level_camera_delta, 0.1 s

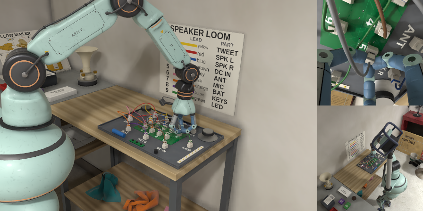R 101 580 1088, -5 100 -5, 76 7 64, 3, tips 0 -13 132, 1 9 130, -6 2 129. Base. Camera 603, 1 39 92, 100 -2 0

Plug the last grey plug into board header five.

R499506500498501499497t500509495i496489496m505498497 B500500500
